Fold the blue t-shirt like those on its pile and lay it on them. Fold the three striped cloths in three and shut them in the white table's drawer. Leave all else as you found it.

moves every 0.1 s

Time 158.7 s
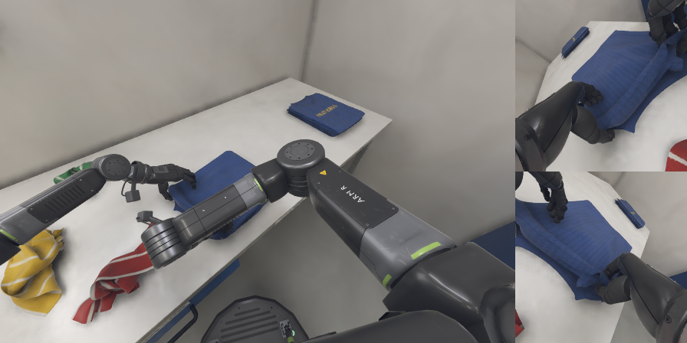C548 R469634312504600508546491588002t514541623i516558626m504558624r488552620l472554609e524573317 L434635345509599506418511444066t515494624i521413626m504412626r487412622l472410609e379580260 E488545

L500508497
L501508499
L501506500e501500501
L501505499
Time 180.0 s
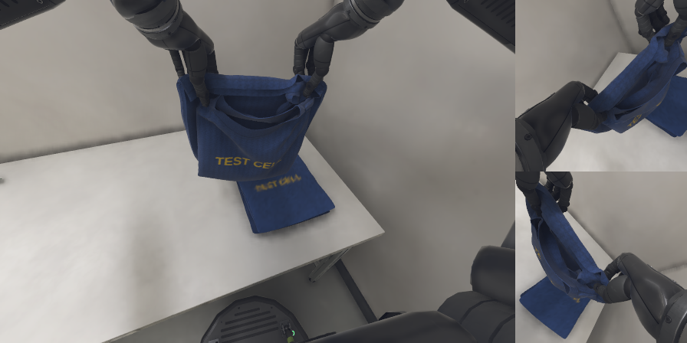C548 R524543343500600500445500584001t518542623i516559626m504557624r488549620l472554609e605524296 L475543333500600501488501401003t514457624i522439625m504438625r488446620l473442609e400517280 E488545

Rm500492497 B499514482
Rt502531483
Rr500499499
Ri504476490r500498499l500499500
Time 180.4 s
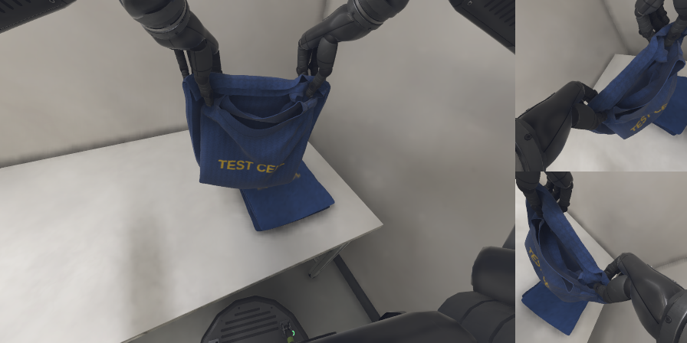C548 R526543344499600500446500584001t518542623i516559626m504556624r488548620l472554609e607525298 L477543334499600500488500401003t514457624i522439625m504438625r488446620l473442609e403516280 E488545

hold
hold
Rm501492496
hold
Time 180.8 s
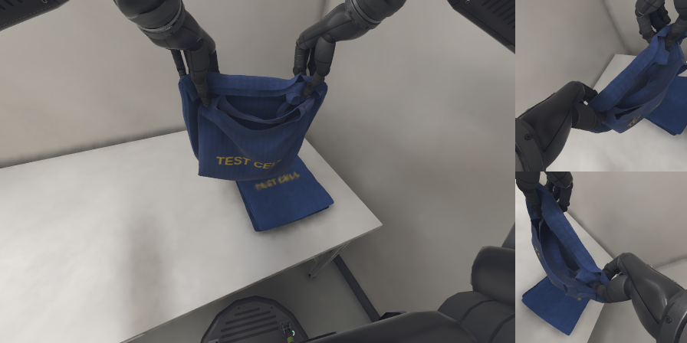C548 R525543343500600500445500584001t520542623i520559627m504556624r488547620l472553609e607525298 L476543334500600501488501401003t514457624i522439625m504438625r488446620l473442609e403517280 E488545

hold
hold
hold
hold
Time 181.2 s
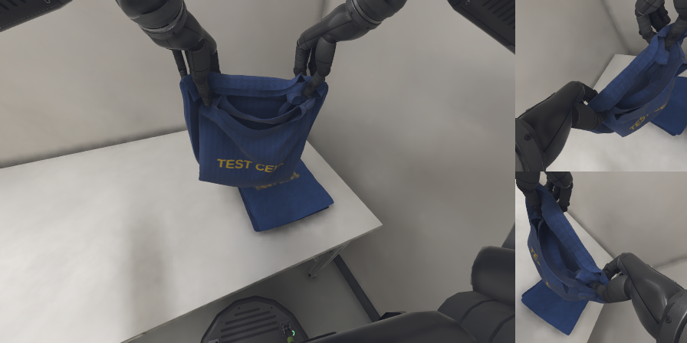C548 R525543343500600500446500584001t520542623i520559627m505556624r488547619l472553609e607525298 L476543334500600500488500401003t514457624i522439625m504438625r488446620l473442609e402517280 E488545

R502499497 L502499496
R507500496500499500500 L507500494500499500500
R513502494500498500500 L514502491500498500500
R516502493500497500500 L517502489500498500500
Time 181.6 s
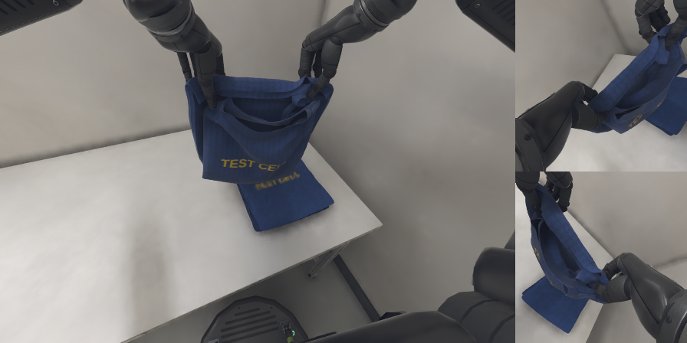C548 R528544342500600500444500583001t520542623i520559627m505556624r488547619l472553609e610527296 L480544332500600500490500401003t514457624i522439625m504438625r488446620l473442609e405516281 E488545

R517502492500497500500 L519502488500498500500
R517502492500498500500 L518502488500498500500
R516503493500498499500 L517503488500498500500
R516503493500497499500 L517503488500498500500
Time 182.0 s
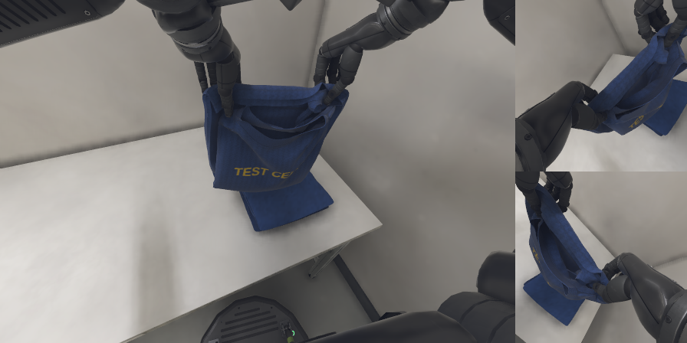C548 R536545340500600500441500581001t520542623i520559627m505556624r488547619l472553609e615531292 L488545328499600500492500400003t514457624i522439625m504438625r488446620l473442609e410514283 E488545

R516502492500497500500 L518502488500498499500
R518502492500498500500 L518502488500498499500
R518502492500498500500 L518502488500498500500
R517503493499497499500 L518503488500498500500
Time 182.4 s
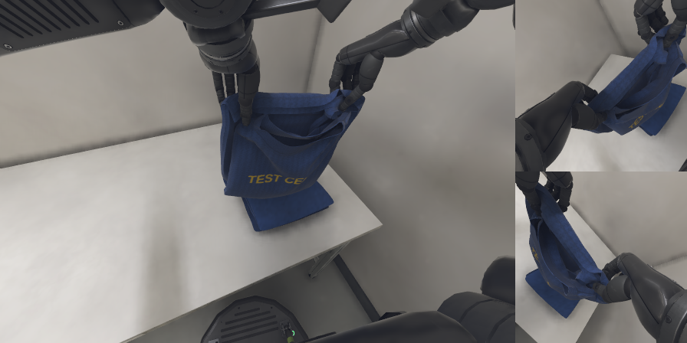C548 R543547337500600500438499579000t520542623i520559627m505556624r488547619l472553609e620535286 L496547323500600500495500400003t514457624i522439625m504438625r488446620l473442609e417512285 E488545

R516503493499497499500 L518503489500498500500
R516502493500497500500 L518503489500498500500e519492501
R517502493 L517502489500498500500
R517502492500498500500t500531483 L518502488500498500500
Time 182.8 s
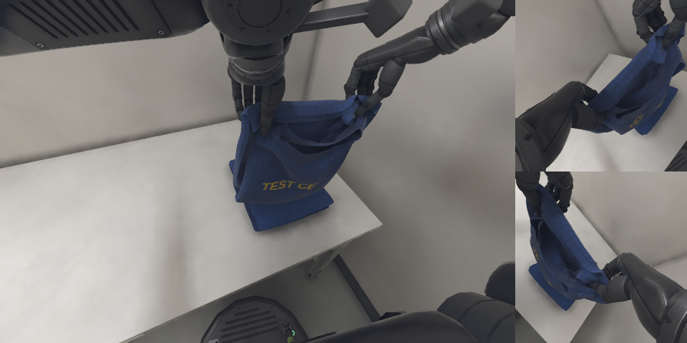C548 R551548334500600500435500576000t520542623i520559627m505556624r488547619l472553609e624539281 L504549319500600500499500400003t514457624i522439625m504438625r488446620l473442609e424509285 E488545

R516502492500497499500 L518502488500498500500
R516503493500497499500 L518503488500498500500
R517503493500497500500 L517503489500498499500
R516502493500497500500 L517502489500498499500
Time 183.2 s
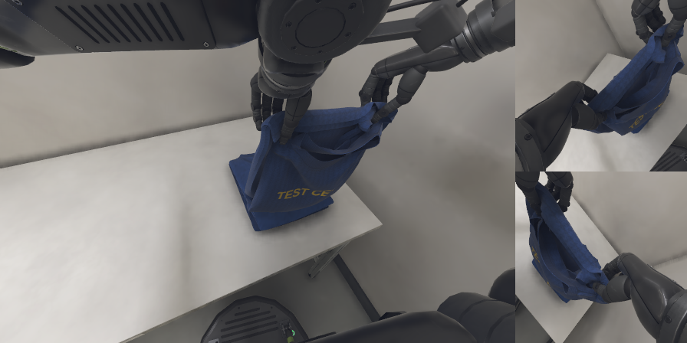C548 R557550332500600500433500574000t520542623i520559627m505556624r488547619l472553609e627543275 L511550315499600500501500400003t514457624i522439625m504438625r488446620l473442609e432507286 E488545

R513501495 L514501491e517492497
R509501496 L510501493500499500500e513490495
R504500497499499500500
hold
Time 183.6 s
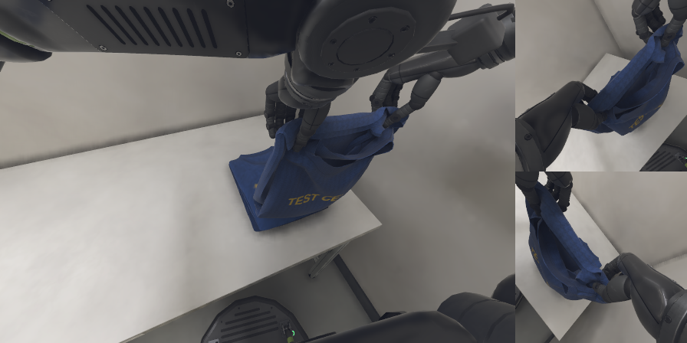C548 R563551330500600500431500572000t521542623i520559627m505556624r488547619l472553609e629545272 L517551312500600500503500400003t514457624i522439625m504438625r488446620l473442609e437505285 E488545

L498499500
hold
R499499500
hold
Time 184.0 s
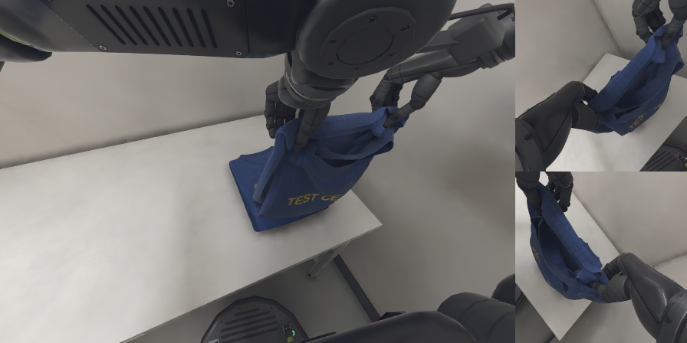C548 R563551330500600500430500572000t521542623i520559627m505556624r488547619l472553609e629545272 L517551312500600500503500400003t514457624i522439625m504438625r488446620l473442609e437505285 E488545

R499499500
R498499501 L498499500
hold
hold
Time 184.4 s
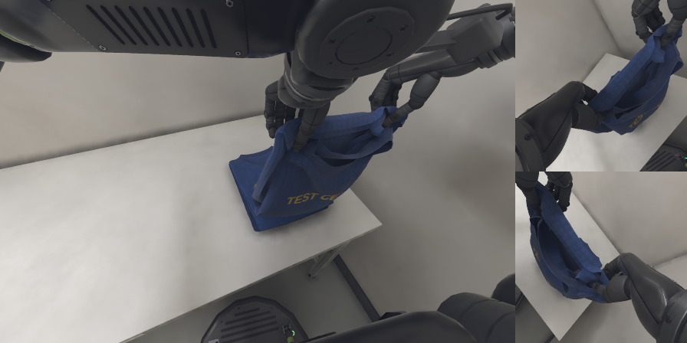C548 R563551330500600500430500572000t521542623i520559627m505556624r488547619l472553609e629545272 L517551312500600500503500400003t514457624i522439625m504438625r488446620l473442609e437505285 E488545

hold
hold
hold
hold
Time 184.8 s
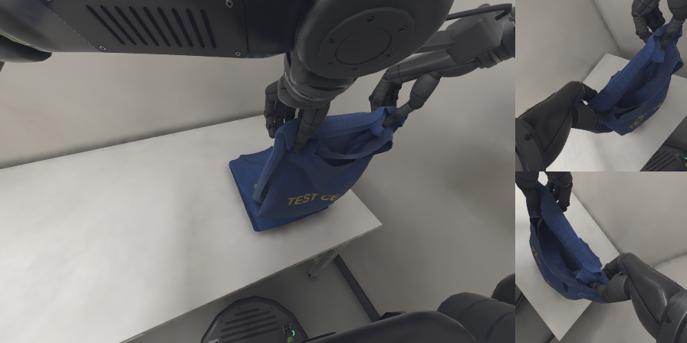C548 R563551331500600500430500572000t521542623i520559627m505556624r488547619l472553609e629545272 L517551312500600500503500400003t514457624i522439625m504438625r488446620l473442609e437505285 E488545

hold
hold
hold
R499500499 L499500500
R499503499 L499503499e502498498
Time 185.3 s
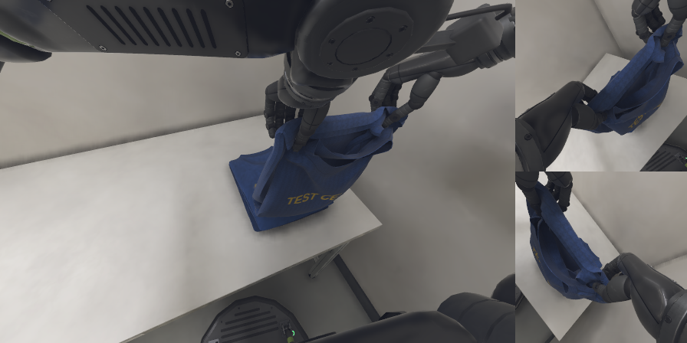C548 R563551330500600500430500572000t521542623i520559627m505556624r488547619l472553609e629545272 L517551312500600500503500400003t514457624i522439625m504438625r488446620l473442609e437505285 E488545

R498508499 L498508499e502497497
R497513499 L497513499e501500500
R497517499 L497517499
R497519499 L497519498
